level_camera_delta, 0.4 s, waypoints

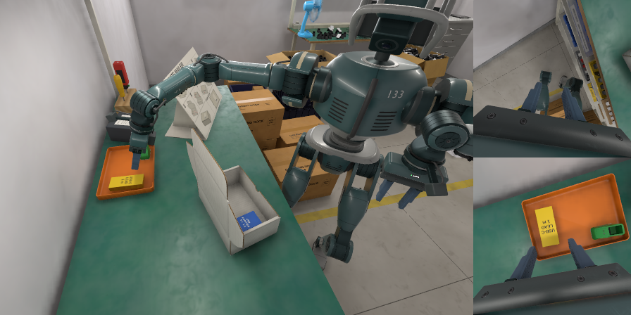R -316 524 575, -33 94 -7, -20 0 98, 62. L 399 448 364, 1 100 1, -90 0 44, 40. Base. Camera 632, 2 66 75, 100 -3 0

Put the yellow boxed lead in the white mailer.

R473532484499500501500 L500499500 B500500500
